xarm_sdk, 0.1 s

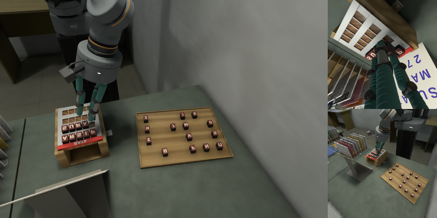R 563 -23 139, -1 -35 -94, 13 93 -34, 26. Camera 1000 28 562, -65 27 -71, 34 94 5
arm.set_servo_cartesian([562.7, -23.0, 138.9, -159.8, 2.0, 172.7])
arm.set_gripper_position(176)

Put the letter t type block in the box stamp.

arm.set_servo_cartesian([563.9, -30.5, 132.9, -157.7, -0.4, 179.7])
arm.set_gripper_position(146)
